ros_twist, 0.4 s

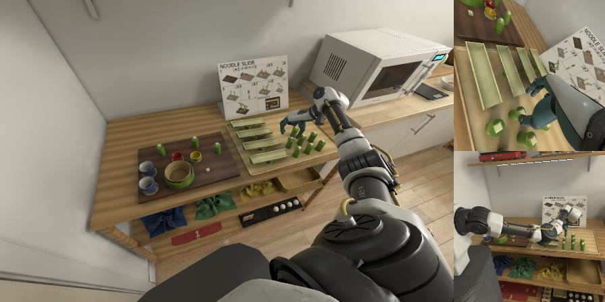R 456 -598 896, 0 1 -100, 88 48 0, 50, tips 15 14 125, 24 79 126, 6 79 126, -10 40 66, -22 39 59. Base. Head -29 47. Camera 77 -45 1450, 57 -32 -75, -48 -88 1

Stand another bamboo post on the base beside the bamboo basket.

twist: {linear: {x: -0.012, y: -0.024, z: 0.000}, angular: {x: -0.01, y: 0.00, z: 0.03}}
gripper: {position: 0.051}
thumb: {thumb_x: 0.000, thumb_y: 0.000, thumb_z: 0.000}
index: {index_x: 0.000, index_y: 0.000, index_z: 0.000}
middle: {middle_x: 0.000, middle_y: 0.000, middle_z: 0.000}
ring: {ring_x: 0.000, ring_y: 0.000, ring_z: 0.000}
little: {little_x: 0.000, little_y: 0.000, little_z: 0.000}
cmd_vel: {linear: {x: 0.000, y: 0.000}, angular: {z: 0.000}}
head: {pan: 0.00, tilt: 0.00}
